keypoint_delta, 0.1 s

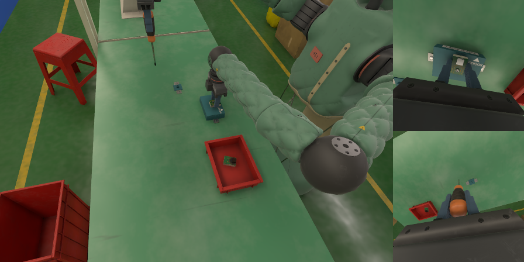R -147 369 723, -2 100 0, -13 -1 99, 29. L 96 670 679, 0 100 0, 24 0 -97, 31. Camera 718, 2 79 61, 100 -2 0

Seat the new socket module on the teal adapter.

R501499500495500530503501472 L501506501495500507501500488
